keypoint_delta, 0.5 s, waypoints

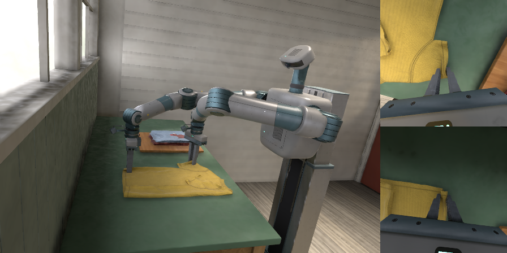R -223 576 1153, -1 100 0, -27 0 96, 20. L 83 576 1323, 0 100 0, -68 0 73, 20. Base. Camera 590, 3 28 96, 99 -12 0

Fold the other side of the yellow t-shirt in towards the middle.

R501503495499501510504501490 L502502496509500493495500508 B500500500
